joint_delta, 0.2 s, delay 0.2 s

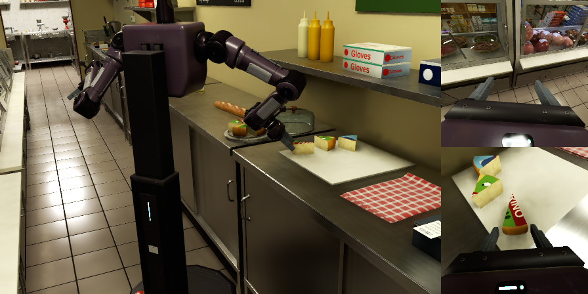R joints 17 64 -80 112 71 -96 -103, 333 -418 48, 18 -68 -71, -97 -26 0, 69. L joints -38 18 62 130 -39 -109 -70, 115 628 252, -43 70 -57, 85 52 0, 89. Torso joints 898. Base. Camera -1422 -1027 688, 83 46 -33, 47 -88 -5

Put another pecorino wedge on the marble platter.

R491495509493507505489476 L500500500500500500500500
